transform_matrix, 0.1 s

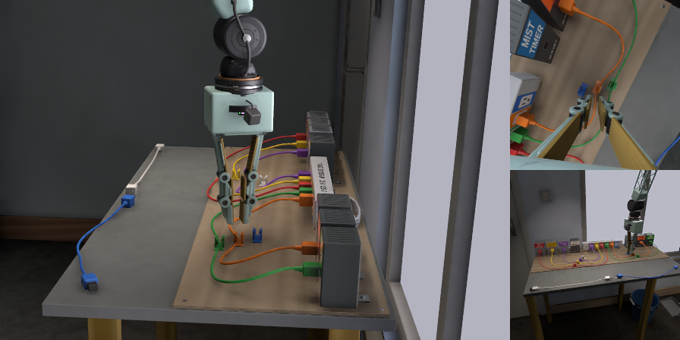R 726 222 861, 1 0 -100, -96 -29 -1, 17. Base. Camera 820 -1160 1330, -4 96 -27, 100 5 3
matrix: 0.285 -0.958 0.005 0.726 -0.958 -0.285 0.000 0.222 0.001 -0.005 -1.000 0.861; gripper: 0.017
base: 0.000 0.000 0.000

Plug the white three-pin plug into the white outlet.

matrix: 0.156 -0.988 0.000 0.715 -0.988 -0.156 -0.003 0.235 0.003 0.000 -1.000 0.878; gripper: 0.034
